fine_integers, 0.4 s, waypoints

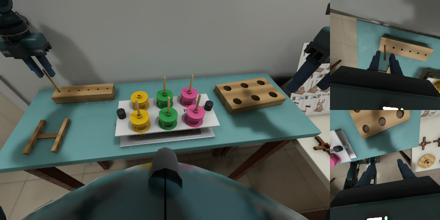R 367 -333 197, 0 0 -100, 12 -99 0, 68. L 516 404 122, 0 0 -100, 10 -99 0, 26. Base. Head 0 50. Camera 106 0 418, 64 0 -77, 0 -100 0
36742,-33326,19689,-31340,-1910,59,6791,51636,40392,12193,-31371,-1580,43,2638,0,0,0,16,8726

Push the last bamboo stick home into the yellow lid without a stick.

36767,-33362,19743,-31364,-1925,103,6790,51645,40367,12287,-31341,-1663,11,38,15,59,0,58,8706
